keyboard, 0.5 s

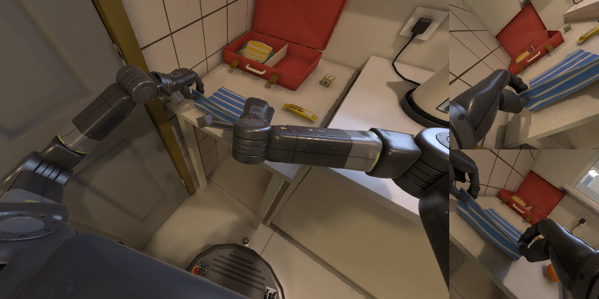R 60 406 386, 1 91 42, 31 -40 87, 0, tips 15 42 123, 23 55 125, 7 55 124, -10 43 56, -22 42 51. L -104 407 511, 24 92 31, -53 39 -75, 0, tips 16 -43 122, 24 -56 125, 6 -56 124, -10 -43 56, -22 -42 51. Base. Head 19 50. Camera 1320, -2 82 57, 100 3 0

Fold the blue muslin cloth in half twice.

R> d20 r16 w26 k6 e1 j2 thumb 0 2 -1 index 0 -2 -1 middle -1 -1 -1 L> d20 r16 w25 k5 j3
